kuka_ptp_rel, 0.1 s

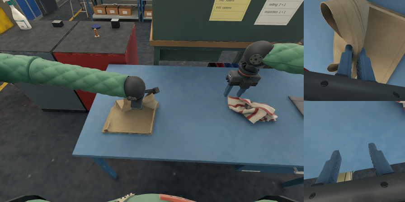R joints 101 73 -111 127 86 -80 56, 586 -379 1033, -1 0 -100, -4 -100 0, 50. L joints 82 40 -104 132 47 -82 6, 596 61 961, 42 -2 -91, -91 4 -42, 10. Torso joints 767. Base. Head 0 50. Camera 139 -3 1522, 64 0 -77, 0 -100 0

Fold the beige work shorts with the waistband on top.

L: PTP_REL {A1 -0.45, A2 -0.31, A3 -1.43, A4 0.86, A5 -2.79, A6 -0.59, A7 1.71}
L: GRIP(5.4)
